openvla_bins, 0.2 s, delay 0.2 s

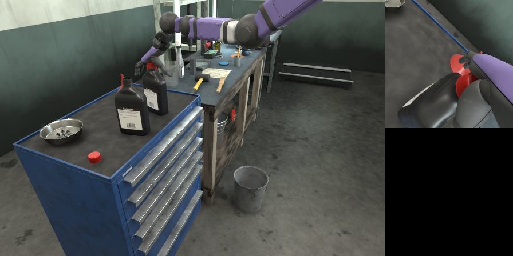R -162 -211 1049, 15 87 48, -90 -8 43, 93, tips 15 -37 105, 21 131 99, 4 132 103, -13 132 100, -32 124 76. Base. Camera 1482, -2 -85 -52

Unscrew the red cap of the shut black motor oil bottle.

129 127 128 127 102 113 255 128 128 128 128 128 128 128 128 128 128 128 128 128 128 128 128 128 128
